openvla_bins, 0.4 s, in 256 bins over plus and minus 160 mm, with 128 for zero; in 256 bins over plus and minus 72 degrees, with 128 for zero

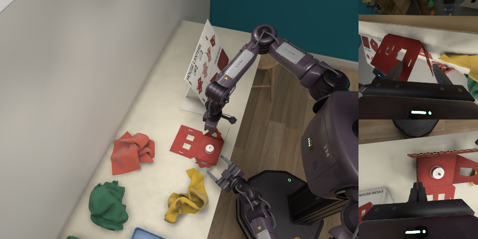R 157 53 1194, 4 56 83, -38 78 -50, 1. L 163 203 1096, -51 -41 76, -67 74 -4, 80. Base. Camera 1130, -7 -51 -86

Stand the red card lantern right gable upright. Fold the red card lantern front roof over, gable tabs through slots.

127 130 126 133 130 127 0 119 103 135 128 126 131 186 128 128 128
